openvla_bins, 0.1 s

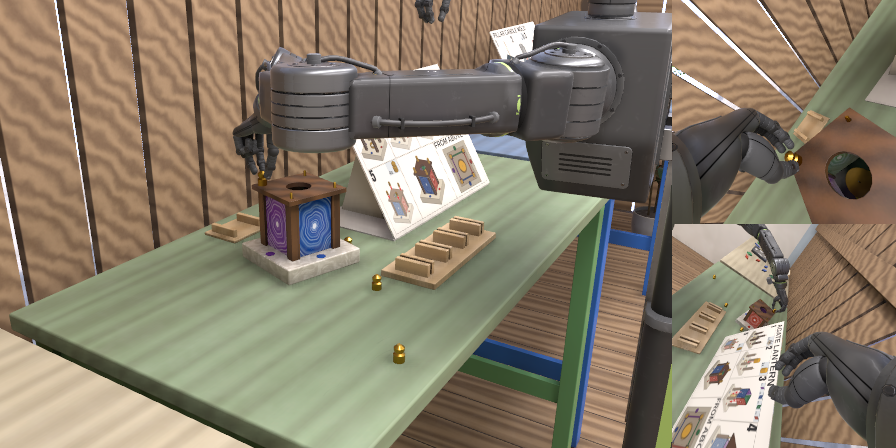R 202 -422 1403, 1 93 36, -81 22 -54, 21, tips 12 23 104, 20 56 105, 6 56 105, -8 33 55, -18 33 50. L -124 -92 1170, -4 92 40, 61 34 -72, 16, tips 12 -24 104, 20 -51 105, 5 -55 105, -9 -35 47, -18 -35 43. Base. Camera 502, -1 -93 -36

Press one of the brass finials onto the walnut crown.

128 128 128 128 128 128 66 128 128 128 128 128 128 128 128 128 128 128 128 128 128 128 130 127 117 128 131 129 93 128 127 128 128 129 128 128 128 128 128 128 130 128 128 129 128 128 128
